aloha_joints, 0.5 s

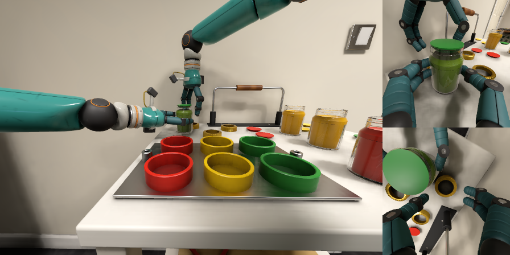R joints 133 51 -109 64 118 -77 26, 648 -189 864, 0 0 -100, 99 12 0, 66, tips 0 -42 142, 12 41 143, -12 41 143. L joints 91 42 -73 90 132 0 29, 597 -140 845, 36 -92 -16, -93 -37 -1, 51, tips 0 34 144, 12 -35 147, -12 -34 146. Torso joints 355. Base. Camera 180 -30 926, 92 -31 -25, -32 -95 0
[1.592, 0.734, -1.272, 1.575, 2.302, 0.005, 0.503, 0.40, 0.000, 0.034, 0.144, 0.012, -0.035, 0.147, -0.012, -0.034, 0.146, 2.315, 0.894, -1.909, 1.111, 2.067, -1.346, 0.460, 0.52, 0.000, -0.042, 0.142, 0.012, 0.041, 0.143, -0.012, 0.041, 0.143, 0.355, 0.000, 0.000, 0.000]

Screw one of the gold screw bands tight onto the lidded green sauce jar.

[1.591, 0.735, -1.271, 1.576, 2.301, 0.005, 0.503, 0.29, 0.000, -0.008, 0.125, 0.012, 0.003, 0.133, -0.012, 0.002, 0.134, 2.250, 0.880, -1.902, 1.126, 2.032, -1.284, 0.477, 0.52, 0.000, -0.042, 0.142, 0.012, 0.041, 0.143, -0.012, 0.041, 0.143, 0.355, 0.000, 0.000, 0.000]
